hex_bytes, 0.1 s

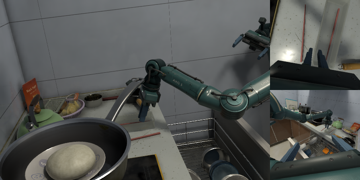R 460 365 1254, -68 24 -69, -72 -39 57, 110. L -29 522 1017, -34 94 -2, -13 -2 99, 18. Camera 1385, -4 37 93, 99 11 0

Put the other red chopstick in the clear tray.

8008008008008008000007C4765863826805795BED
